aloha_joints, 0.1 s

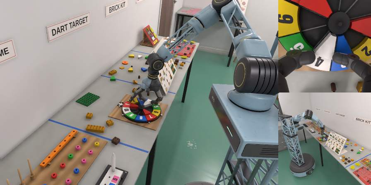R joints 94 68 51 118 92 -43 -145, 415 -430 31, 6 -1 -100, 95 -32 6, 31, tips 0 -29 158, 30 105 171, 0 25 160, -30 105 171. Torso joints 631. Base. Camera 521 734 826, -3 -85 -53, -100 0 6
[1.635, 1.191, 0.889, 2.065, 1.606, -0.747, -2.529, 0.20, 0.000, -0.029, 0.158, 0.030, 0.105, 0.171, 0.000, 0.025, 0.160, -0.030, 0.105, 0.171, 0.631, 0.000, 0.000, 0.000]

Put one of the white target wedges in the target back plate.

[1.634, 1.193, 0.885, 2.064, 1.601, -0.745, -2.525, 0.11, 0.000, -0.027, 0.157, 0.030, 0.106, 0.170, 0.000, 0.021, 0.158, -0.030, 0.105, 0.170, 0.631, 0.000, 0.000, 0.000]
